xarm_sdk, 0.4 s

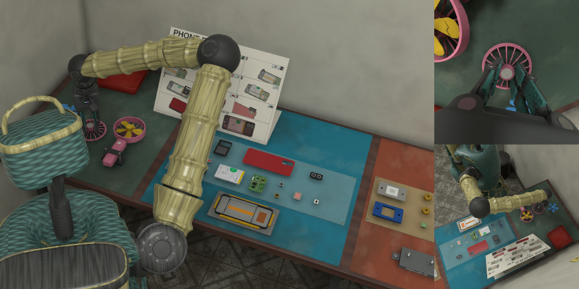R 678 -71 36, 0 -1 -100, 0 100 -1, 27. Base. Camera -806 -106 1388, 69 -19 -70, -21 -98 6
arm.set_servo_cartesian([678.3, -71.4, 36.1, -179.3, 0.0, -180.0])
arm.set_gripper_position(204)
base.move(0.0, 0.0, 0.0)

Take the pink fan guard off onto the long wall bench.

arm.set_servo_cartesian([678.3, -71.7, 35.1, -179.3, 0.1, -179.9])
arm.set_gripper_position(395)
base.move(-0.1, 0.0, 0.0)
